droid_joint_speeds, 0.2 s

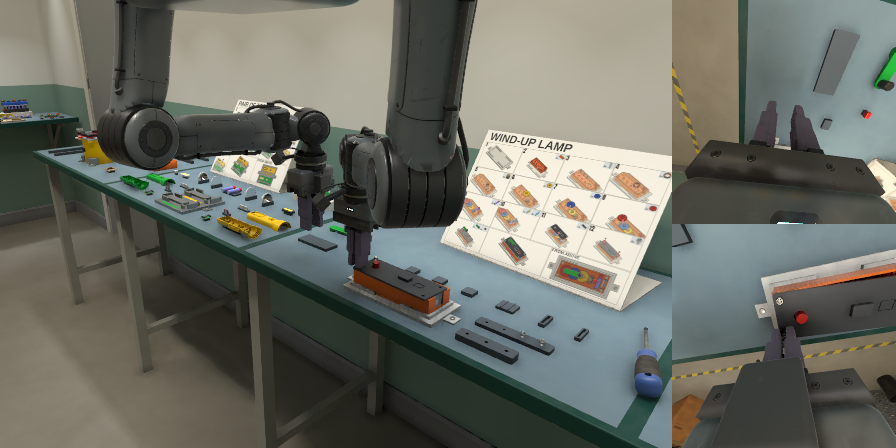R joints 0 -1 -51 88 1 -89 50, 288 62 862, 0 0 -100, 0 -100 0, 8. L joints -19 -3 5 111 -33 -92 -62, 313 224 892, 0 0 -100, 100 1 0, 23. Torso joints 608. Base. Camera -362 -514 1245, 67 66 -34, 70 -71 0

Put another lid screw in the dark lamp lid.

[0.01, -0.01, 0.03, -0.03, -0.01, 0.02, -0.02, 1.00, 0.00, 0.00, 0.00, 0.00, 0.00, 0.00, 0.00, 0.76, 0.000, 0.000, 0.000, 0.00]
